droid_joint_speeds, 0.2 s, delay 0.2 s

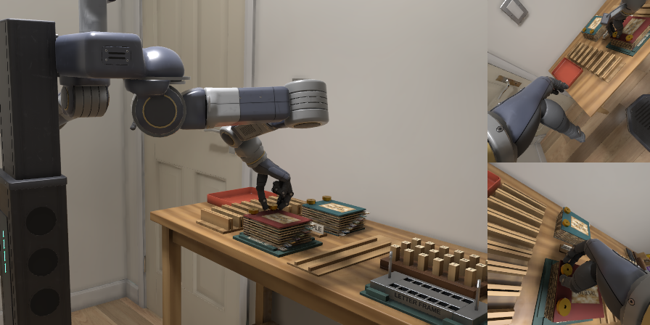R joints 23 91 -107 103 49 -80 104, 492 -70 75, 0 0 -100, 97 -25 0, 26, tips 15 27 124, 24 67 125, 6 68 125, -10 43 56, -22 42 51. L joints 88 80 -45 130 99 -103 27, 307 277 258, -12 -1 -99, -97 24 12, 96, tips 15 12 123, 21 -106 124, 4 -106 125, -13 -107 122, -28 -104 102. Torso joints 566. Base. Camera -396 -1170 443, 57 80 -18, 81 -58 2

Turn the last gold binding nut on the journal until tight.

[0.37, 0.29, -0.26, -0.16, 0.78, 1.55, -2.00, 0.71, 0.000, 0.000, 0.000, 0.000, 0.000, 0.000, 0.000, 0.000, 0.000, 0.000, -0.015, 0.017, 0.004, -0.004, 0.024, 0.00, -0.02, -0.01, 0.00, -0.02, 0.00, -0.01, 0.00, 0.000, 0.000, 0.000, 0.000, 0.000, 0.000, 0.000, 0.000, 0.000, 0.000, 0.000, 0.000, 0.000, 0.000, 0.000, 0.003, 0.000, 0.000, 0.00]
